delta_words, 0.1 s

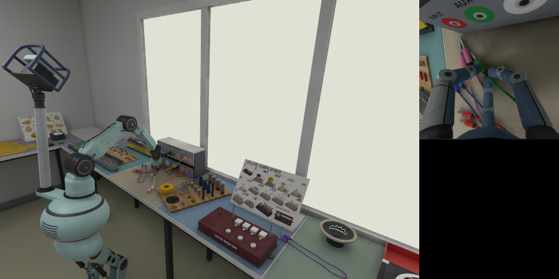R -437 841 1786, -15 82 56, 21 58 -79, 11, tips 0 -25 146, 8 1 144, -7 2 144. Base. Camera 857, 1 31 95, 100 -2 0

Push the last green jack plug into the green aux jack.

R right 0 tipaway 0 close 11t500505498i488498493m510498495 B500500500
